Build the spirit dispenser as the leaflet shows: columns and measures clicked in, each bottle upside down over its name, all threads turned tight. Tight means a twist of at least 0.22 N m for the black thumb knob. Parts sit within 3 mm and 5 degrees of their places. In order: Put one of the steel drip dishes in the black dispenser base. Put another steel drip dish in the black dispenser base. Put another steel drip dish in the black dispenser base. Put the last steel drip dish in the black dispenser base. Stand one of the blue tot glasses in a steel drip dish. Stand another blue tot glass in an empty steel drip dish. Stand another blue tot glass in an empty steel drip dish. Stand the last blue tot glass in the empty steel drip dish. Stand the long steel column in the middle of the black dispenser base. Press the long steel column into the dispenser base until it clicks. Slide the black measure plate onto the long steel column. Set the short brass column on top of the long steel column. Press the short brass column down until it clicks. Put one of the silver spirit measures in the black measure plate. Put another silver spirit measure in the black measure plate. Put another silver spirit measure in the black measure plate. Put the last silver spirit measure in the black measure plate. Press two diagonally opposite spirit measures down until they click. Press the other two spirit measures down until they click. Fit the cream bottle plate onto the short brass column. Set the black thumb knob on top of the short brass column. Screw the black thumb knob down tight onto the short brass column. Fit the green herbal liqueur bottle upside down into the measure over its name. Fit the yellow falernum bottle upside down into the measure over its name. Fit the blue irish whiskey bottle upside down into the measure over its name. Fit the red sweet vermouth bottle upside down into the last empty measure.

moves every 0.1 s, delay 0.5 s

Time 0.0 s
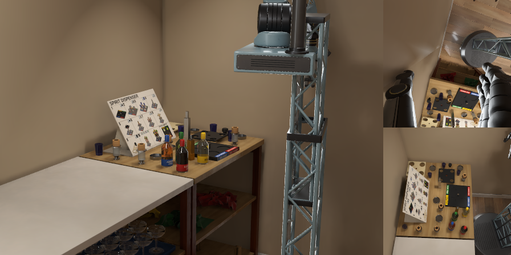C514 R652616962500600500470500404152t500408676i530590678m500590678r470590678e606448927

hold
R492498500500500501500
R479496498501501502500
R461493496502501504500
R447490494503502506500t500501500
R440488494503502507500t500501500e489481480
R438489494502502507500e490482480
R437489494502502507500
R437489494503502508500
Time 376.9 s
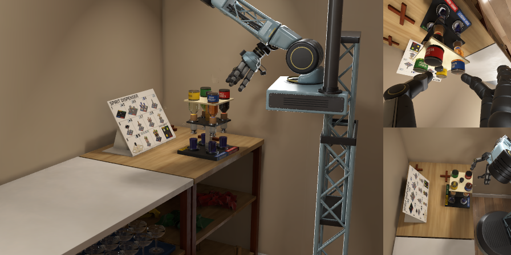C514 R556614935430571496510504401066t500454676i530618662m500544677r470621660e525505878

Rr500501499
hold
hold
hold
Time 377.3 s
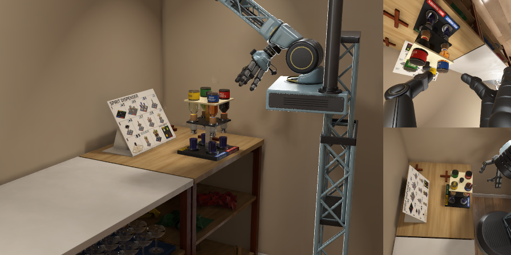C514 R564612924430571496510504401066t500454676i530624658m500544677r470622659e530498878

hold
hold
hold
hold
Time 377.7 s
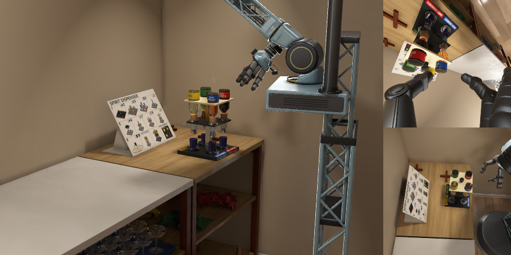C514 R564611923430571495511503401066t500454676i530624657m500544677r470625657e531496878

hold
hold
hold
hold
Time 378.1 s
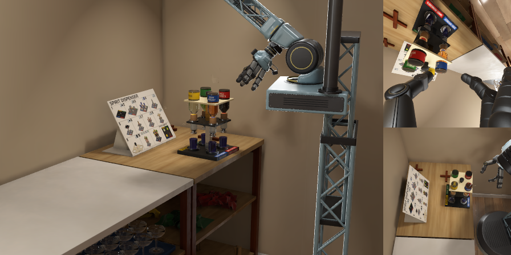C514 R565612923430571495511503401066t500454676i530624657m500544677r470625657e531496878

hold
hold
hold
hold
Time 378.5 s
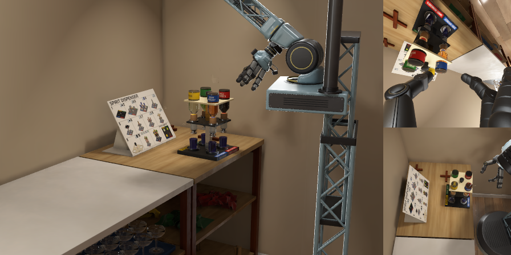C514 R565612923430571495511503401066t500454676i530624657m500544677r470625657e531496878

done
